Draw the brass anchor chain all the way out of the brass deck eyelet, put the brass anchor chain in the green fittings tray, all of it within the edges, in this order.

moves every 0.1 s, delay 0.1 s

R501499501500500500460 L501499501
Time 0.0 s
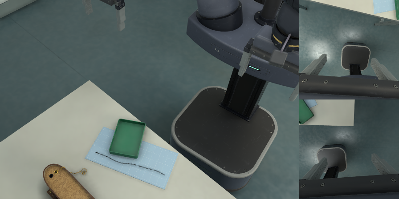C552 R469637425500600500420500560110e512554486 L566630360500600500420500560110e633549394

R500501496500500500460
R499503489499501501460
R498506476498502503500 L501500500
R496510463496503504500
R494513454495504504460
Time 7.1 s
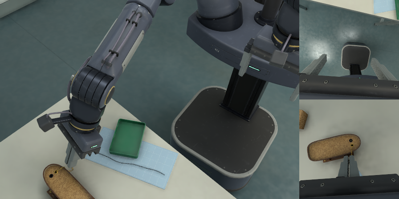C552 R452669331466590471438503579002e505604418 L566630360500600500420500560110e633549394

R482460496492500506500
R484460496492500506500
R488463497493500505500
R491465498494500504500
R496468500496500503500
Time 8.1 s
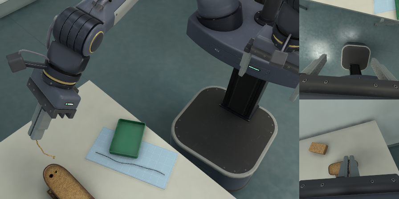C552 R442632329455576454437510577002e505589425 L566630360500600500420500560110e633549394

R501493501
hold
hold
hold
hold
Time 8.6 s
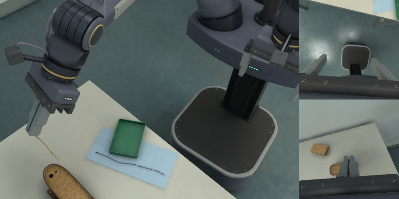C552 R442630329454576454437510577002e506589425 L566630360500600500420500560110e633549394

hold
hold
hold
hold
hold
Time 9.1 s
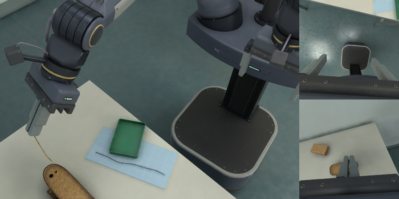C552 R442630329454576454437510577002e506588425 L566630360500600500420500560110e633549394

hold
hold
hold
hold
hold
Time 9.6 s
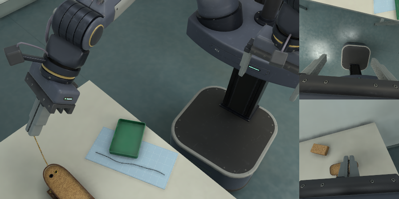C552 R442630329454576454437510577002e506589425 L566630360500600500420500560110e633549394

hold
hold
hold
hold
hold
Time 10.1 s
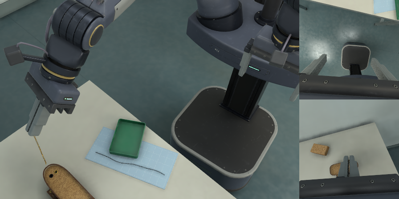C552 R442630329454576454437510577002e506589425 L566630360500600500420500560110e633549394

hold
hold
hold
hold
hold
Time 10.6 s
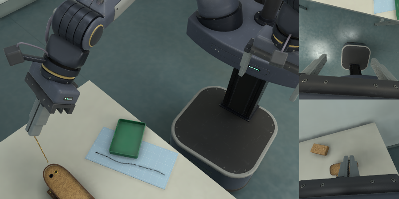C552 R442630329454576454437510577002e506589425 L566630360500600500420500560110e633549394

hold
hold
hold
hold
hold
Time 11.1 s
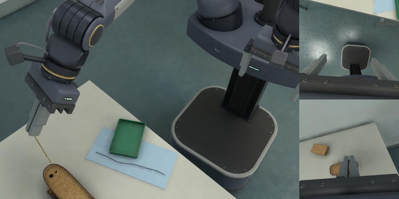C552 R442630329454576454437510577002e506589425 L566630360500600500420500560110e633549394

hold
hold
hold
hold
hold
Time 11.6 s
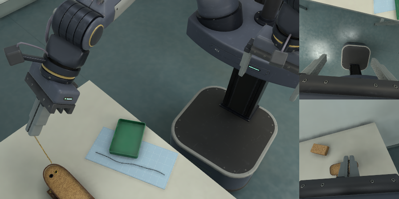C552 R442630329454576454437510577002e506589425 L566630360500600500420500560110e633549394

hold
hold
hold
hold
hold
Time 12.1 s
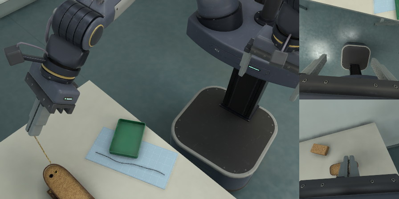C552 R442630329454576454437510577002e506589425 L566630360500600500420500560110e633549394

hold
hold
R501499502
R503499503
R505499504
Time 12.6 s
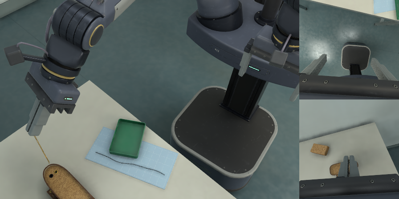C552 R442630329454576454437510577002e506588425 L566630360500600500420500560110e633549394

R509499506
R514499509501500499500
R521499514
R527499518502500499500
R534499522503500498500
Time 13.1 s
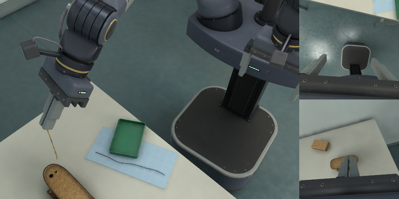C552 R450630333455577454437509577002e508580430 L566630360500600500420500560110e633549394

R539500525503500497500
R541500526503500497500e514474522
R542501527504500497500e514477521
R538505524504500497500e513482516
R533511521504501497500e511487511
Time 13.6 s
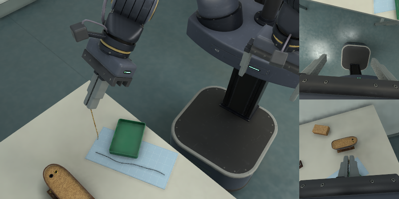C552 R471630347458581459438508578002e516564443 L566630360500600500420500560110e633550394

R527522517505501497500
R521531513505500497500
R514538509505500497500
R509540507504500497500
R505541506504500497500
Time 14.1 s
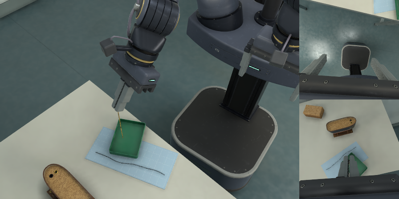C552 R482646354462586466439504579002e520561444 L566630360500600500420500560110e633549394

R503540506504500497500
R502541507503500497500
R502540507503500498500
R501540507503500498500
R502540506503500497500
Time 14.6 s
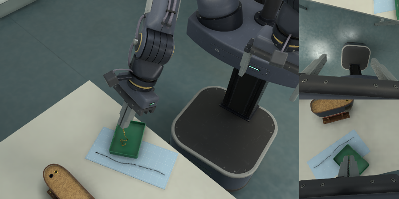C552 R483668357467590472439502579002e518568436 L566630360500600500420500560110e633549394

R501534506503500497500
R501530505503500498500
R501518503
R501508502
R501502502
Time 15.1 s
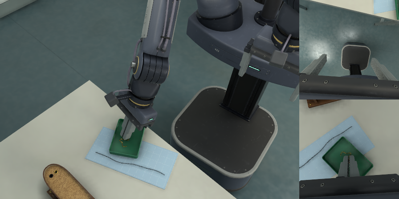C552 R483684359470592476439500579002e516576428 L566630360500600500420500560110e633549394

hold
hold
hold
R500499500500500500522
hold
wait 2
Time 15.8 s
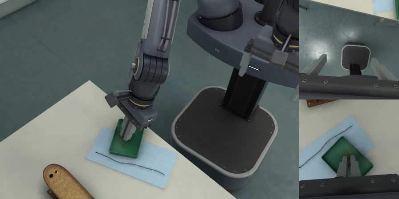C552 R483684359470592476439500579013e516576428 L566630360500600500420500560110e633549394

hold
hold
R501495501
R501488501
R500476501500500500540
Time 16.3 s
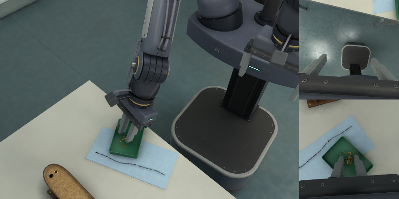C552 R484683359470592476439500579024e516576428 L566630360500600500420500560110e633549394

R500464501500500500540e496486517
R500456501500500500540
R500454501500500500540
R501460500500500500540
R500471500500500500540
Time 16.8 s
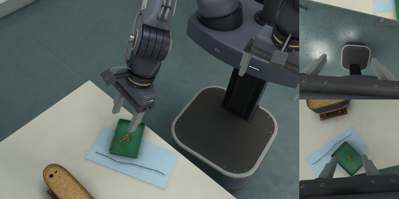C552 R483663359470592476439500579068e516568437 L566630360500600500420500560110e633549394

R500484501501500500534
R500494501
hold
hold
hold
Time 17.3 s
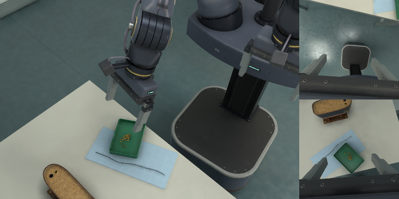C552 R483657359470593477439500579110e516565440 L566630360500600500420500560110e633549394

hold
hold
hold
hold
hold
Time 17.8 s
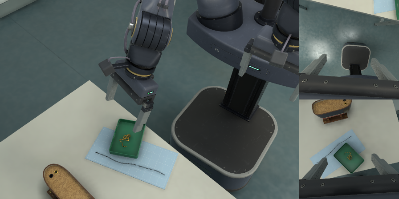C552 R483657359470593477439500579110e516565440 L566630360500600500420500560110e633549394

done
